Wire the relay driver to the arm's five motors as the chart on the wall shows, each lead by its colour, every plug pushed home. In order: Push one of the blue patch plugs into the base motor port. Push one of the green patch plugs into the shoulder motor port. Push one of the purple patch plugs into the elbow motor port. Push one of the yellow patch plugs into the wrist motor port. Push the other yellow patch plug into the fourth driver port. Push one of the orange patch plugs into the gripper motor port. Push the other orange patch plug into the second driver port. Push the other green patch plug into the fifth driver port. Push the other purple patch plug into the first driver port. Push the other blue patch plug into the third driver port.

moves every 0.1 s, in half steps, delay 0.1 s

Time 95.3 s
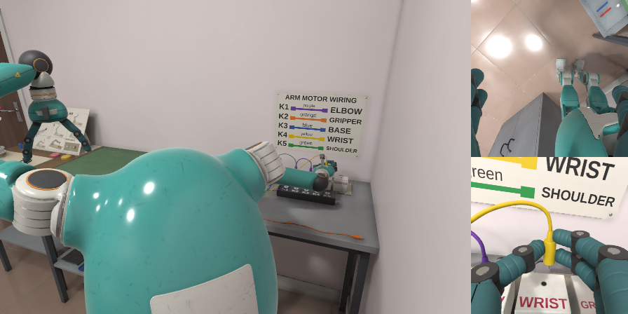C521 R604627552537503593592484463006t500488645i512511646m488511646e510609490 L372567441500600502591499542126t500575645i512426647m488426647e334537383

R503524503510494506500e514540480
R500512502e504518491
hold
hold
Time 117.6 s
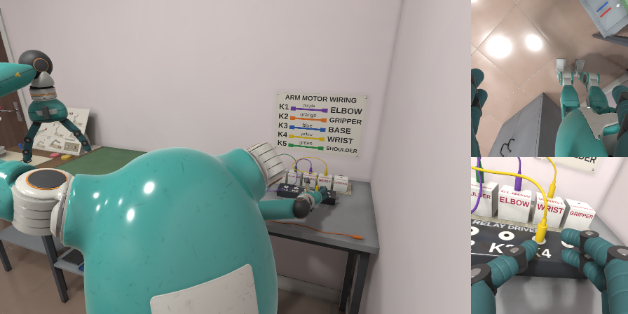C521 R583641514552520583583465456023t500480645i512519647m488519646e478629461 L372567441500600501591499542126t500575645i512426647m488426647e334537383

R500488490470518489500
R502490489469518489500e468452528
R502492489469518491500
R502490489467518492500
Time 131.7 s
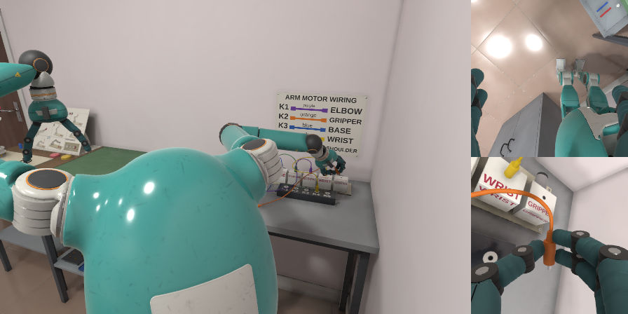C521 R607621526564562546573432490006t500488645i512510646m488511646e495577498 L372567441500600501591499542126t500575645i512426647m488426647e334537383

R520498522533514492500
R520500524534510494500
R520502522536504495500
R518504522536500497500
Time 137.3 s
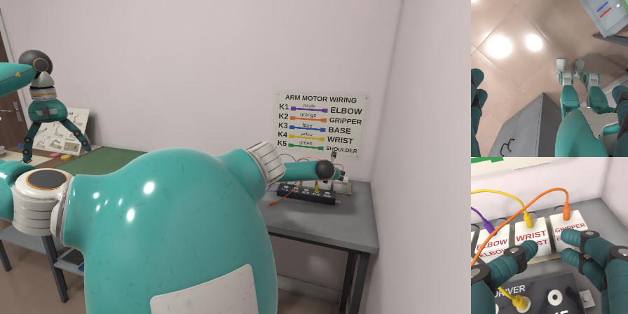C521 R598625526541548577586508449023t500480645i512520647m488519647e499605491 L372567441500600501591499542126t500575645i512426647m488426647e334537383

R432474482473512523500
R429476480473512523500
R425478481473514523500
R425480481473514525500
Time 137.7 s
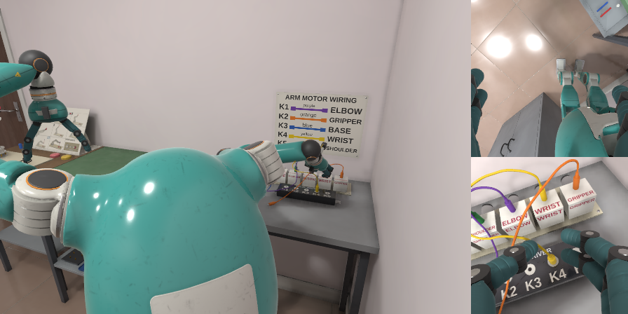C521 R584620521538568562578512439023t500480645i512520647m488519647e486593492 L372567441500600501591499542126t500575645i512426647m488426647e334537383

R424482484473514525500
R420484485473514523500
R418490485473514523500
R416494484475514523500
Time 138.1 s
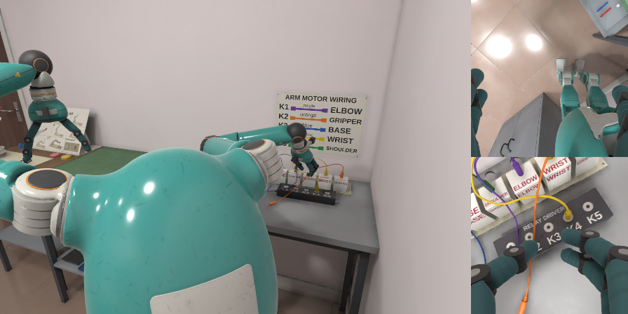C521 R567617517531584544569512428023t500480645i512519647m488519647e474581489 L372567441500600501591499542126t500575645i512426647m488426647e334537383

R416496486475514523500
R416502486473514523500
R417508487473514523500
R421514488473514523500
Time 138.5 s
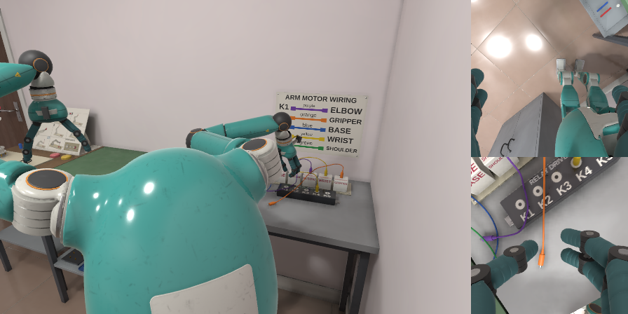C521 R551617513521594526560509420023t500480645i512519647m488519647e466576484 L372567441500600501591499542126t500575645i512426647m488426647e334537383

R430524490473514525500
R443532493475514525500
R464540496480512519500
R483542498487508514500
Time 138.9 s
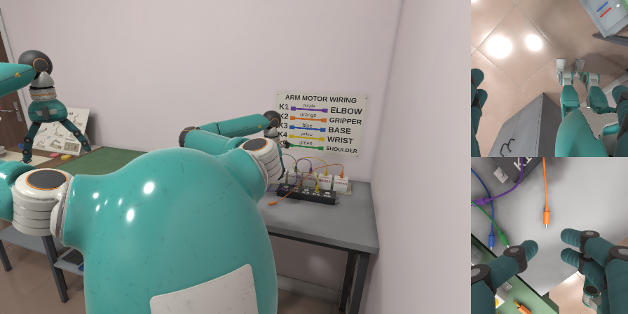C521 R534623511504600504549502413023t500480645i512519647m488519647e463575482 L372567441500600501591499542126t500575645i512426647m488426647e334537383

R494528499494504508500
hold
R500500500
hold
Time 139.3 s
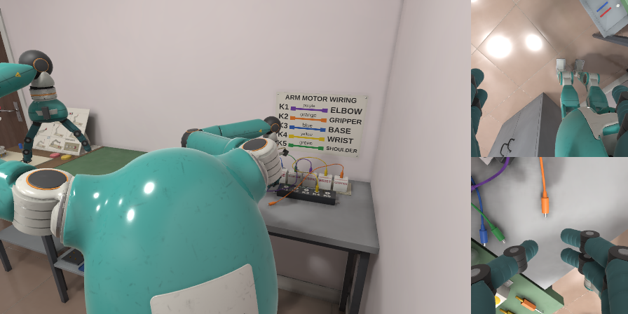C521 R533628510500600500546500411023t500480645i512519647m488519647e464576482 L372567441500600501591499542126t500575645i512426647m488426647e334537383

R502504501
R508524506
R513546511500502498500
R518560514
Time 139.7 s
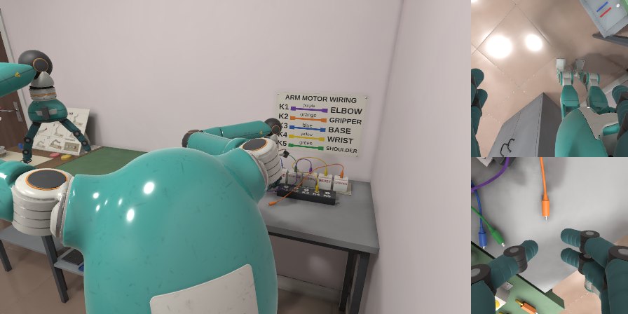C521 R534631511500600500546500411023t500480645i512519647m488519647e464577483 L372567441500600501591499542126t500575645i512426647m488426647e334537383

R518564516500504500500
R518568514e520530507
R515564513
R510554508502502500500
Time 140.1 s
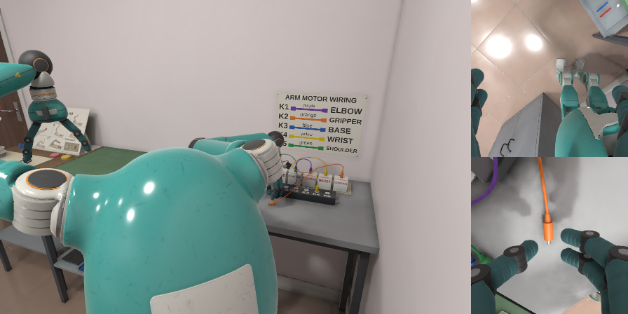C521 R538647515500600499544499410023t500480645i512519647m488519647e470586485 L372567441500600502591499542126t500575645i512426647m488426647e334537383

R505544503
R500530500
R500520500
R500510500
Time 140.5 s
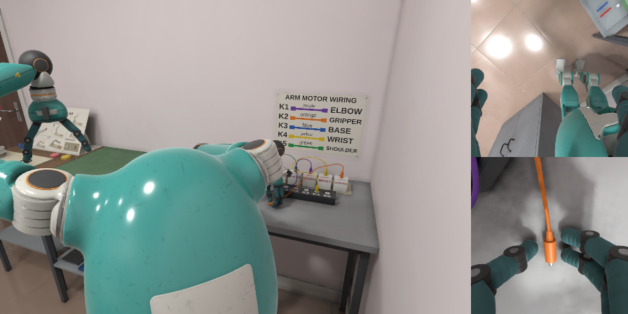C521 R539653515500600500544500410023t500480645i512519646m488519647e470590484 L372567441500600501591499542126t500575645i512426647m488426647e334537383

R500510500
hold
hold
R500502500t500502500i500498500m500498500
R500496500t500505499i500496499m500496499
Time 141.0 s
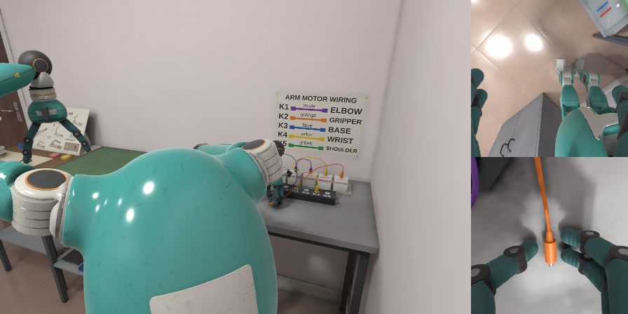C521 R539653515500600500544500410022t500480645i512519646m488519646e470590484 L372567441500600501591499542126t500575645i512426647m488426647e334537383

Rt500508497i500494498m500494498
R498496499t500499500i500501500m500501500
R498504499t500496501i500503501m500503501
R500510498t500495502
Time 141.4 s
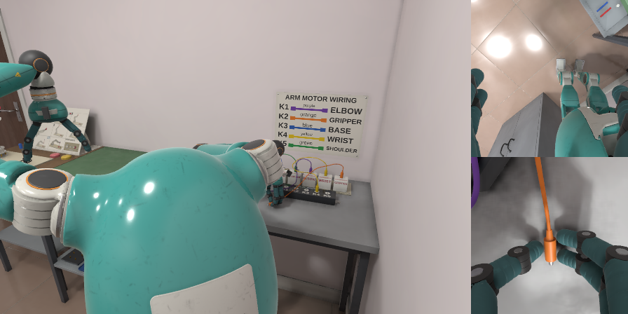C521 R538653515500600500544500410018t500482644i512517646m488517646e470590484 L372567441500600501591499542126t500575645i512426647m488426647e334537383

hold
hold
Rt500503501i500497501m500496501
hold
Ri500496500
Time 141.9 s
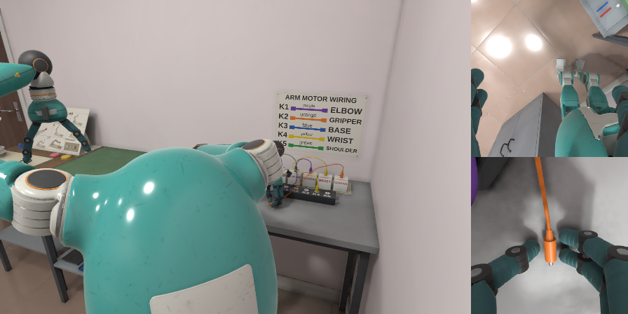C521 R538653515500600500544500410017t500482645i512516647m488516647e470590484 L372567441500600501591499542126t500575645i512426647m488426647e334537383

R500508500t500505500i500495500m500495500
Rt500505500i500495500m500494500
Rt500505500i500495500
Rt500501500i500495500m500499500
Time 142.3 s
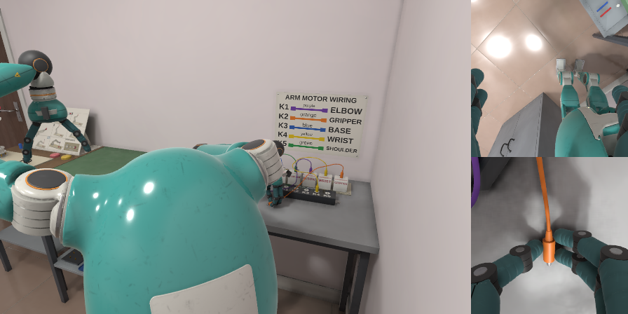C521 R538653515500600501544501410010t500485646i512512647m488512647e470590484 L372567441500600501591499542126t500575645i512426647m488426647e334537383

Rt500505498i500497499m500496498
Rt500515493i500490495m500489495
Rt500524488i500484492m500482492
Rt500525486i500482491m500481491
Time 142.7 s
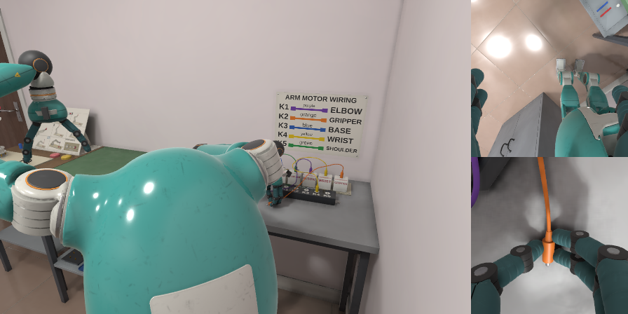C521 R538653515500600501544501410007t500486645i512510646m488510646e470590484 L372567441500600501591499542126t500575645i512426647m488426647e334537383

Rt500524487
hold
hold
R502478500500504500500
R504450501500508500500
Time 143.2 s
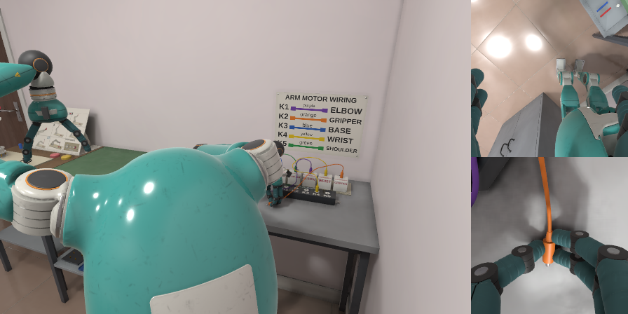C521 R538653515500600500543500410005t500487645i512510646m488510646e470589484 L372567441500600501591499542126t500575645i512426647m488426647e334537383

R514430507506520501500
R523430509508530500500
R537440516510534500500
R548450519510536500500
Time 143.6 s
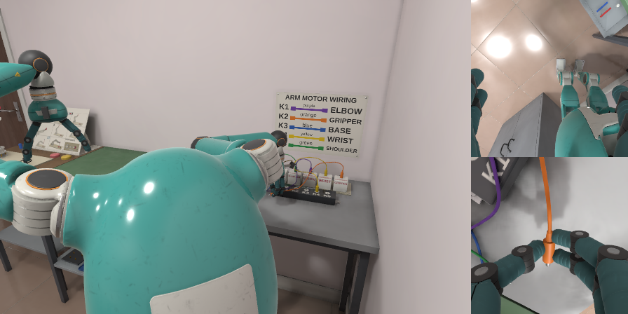C521 R542639516501600505528505404005t500487644i512510646m488510646e473581488 L372567441500600501591499542126t500575645i512426647m488426647e334537383

R557460523512536499500
R560468525512536499500
R562478526512534499500
R559486523512534499500
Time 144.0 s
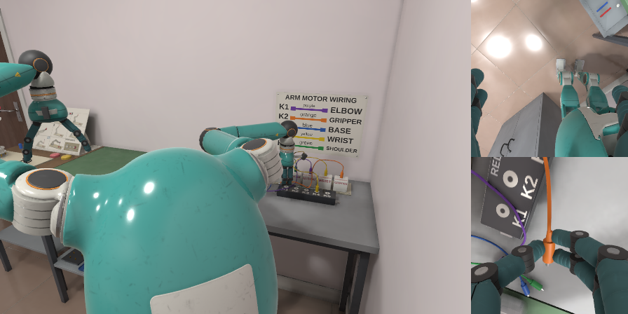C521 R554631522503599513502513401005t500487644i512510646m488510646e482576493 L372567441500600501591499542126t500575645i512426647m488426647e334537383

R549498517512536499500e530490513
R536506512512534499500
R518506508508520498500
R507502502
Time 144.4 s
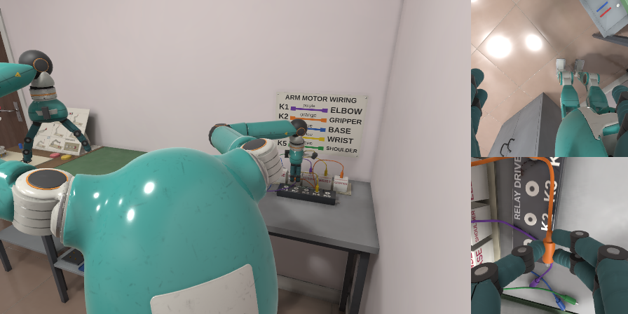C521 R563630525507598520480521404005t500488644i512510646m488510646e487575495 L372567441500600501591499542126t500575645i512426647m488426647e334537383

hold
R500500500500500500500
R500504500
R500520498
R498538499500502500500
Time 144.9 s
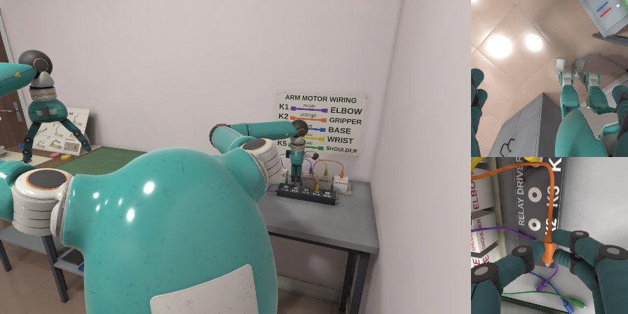C521 R564631526508597521477522405005t500488644i512510646m488510646e487576495 L372567441500600501591499542126t500575645i512426647m488426647e334537383

R498548500
R500548500502502501500
R500540500
R500528500
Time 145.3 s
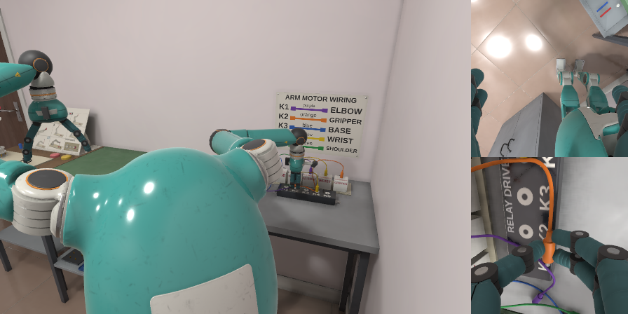C521 R564641525507597522475523406005t500488644i512510646m488510646e487582495 L372567441500600501591499542126t500575645i512426647m488426647e334537383

R500518500
R500514500
R500508500
hold
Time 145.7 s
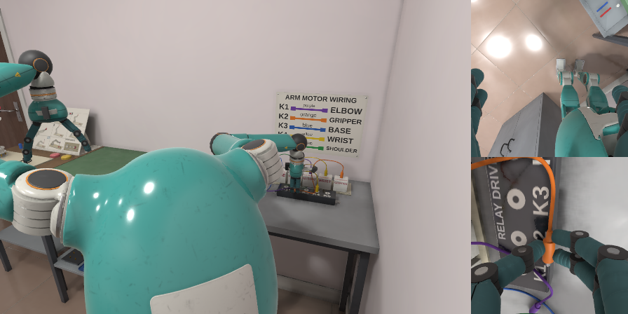C521 R564644526507597522475523406005t500488644i512510646m488510646e487583494 L372567441500600501591499542126t500575645i512426647m488426647e334537383

hold
R500504500t500518491i500487494m500486494
R500506500t500514494i500490496m500489496
R500508500t500511496i500492497m500491497
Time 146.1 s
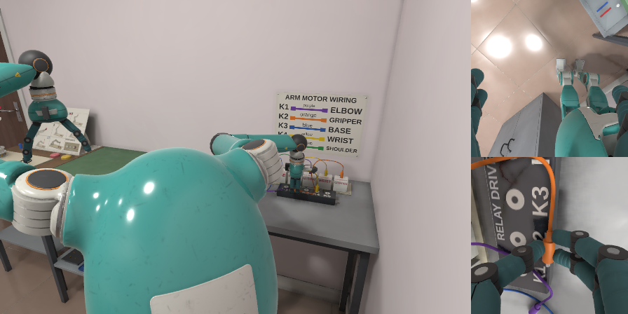C521 R564645525507597522475523406005t500487645i512510646m488510646e487584494 L372567441500600501591499542126t500575645i512426647m488426647e334537383

R500512502t500509496i500494497m500493497
R500516502t500508497i500495498m500494498
R501518504t500507497m500495498
Rt500506498i500496499m500496499
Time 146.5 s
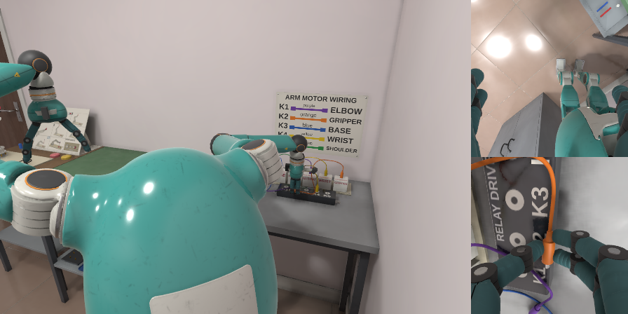C521 R564645526508597522475524406007t500486645i512510646m488510646e488584494 L372567441500600501591499542126t500575645i512426647m488426647e334537383

Ri500497499
Rt500505499m500496499
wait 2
R500508500t500510497i500492497m500491497
R500496500t500518492i500486494m500485493
R500470502500498498500t500524488i500482492m500480491
